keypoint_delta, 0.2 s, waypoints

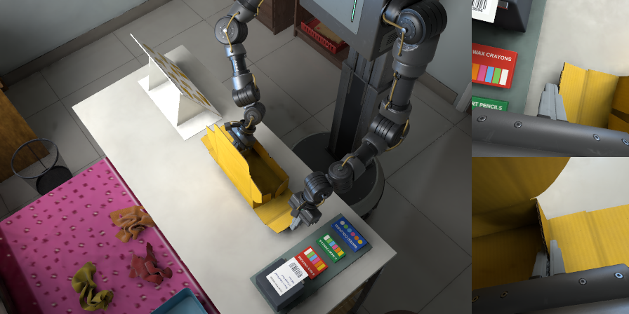R -128 1496 979, -49 80 -33, -56 1 83, 2. L 96 1460 648, -35 90 -24, -56 1 83, 0. Base. Camera 1522, -6 84 54, 100 7 0

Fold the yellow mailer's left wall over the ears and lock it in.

R497514501493497501498497494 L501541494498500503503500496 B500500500
